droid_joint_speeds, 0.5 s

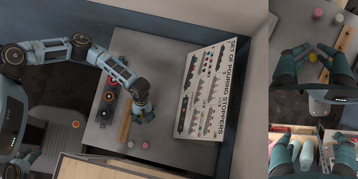R joints 107 42 -54 132 -46 113 -167, 234 -134 347, 0 0 -100, 0 100 0, 112, tips 19 -66 131, 19 66 131, -19 66 131, -19 -66 131. L joints 51 34 -51 78 -108 76 -130, 576 146 32, 15 -40 -91, -94 -35 0, 17, tips 19 17 130, 19 -16 130, -19 -19 130, -19 19 130. Torso joints 686. Base. Camera 573 -37 1295, -5 24 -97, 99 16 -1

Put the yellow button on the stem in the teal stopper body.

[0.00, 0.00, 0.00, 0.00, 0.00, 0.00, 0.00, 0.00, 0.000, 0.000, 0.000, 0.000, 0.000, 0.000, 0.000, 0.000, 0.000, 0.000, 0.000, 0.000, -0.30, 0.69, 0.32, 0.67, 0.29, 0.09, 0.10, 0.82, 0.000, 0.002, 0.001, 0.000, 0.000, 0.001, 0.000, 0.001, 0.002, 0.000, -0.001, 0.002, 0.001, 0.000, 0.000, 0.000]
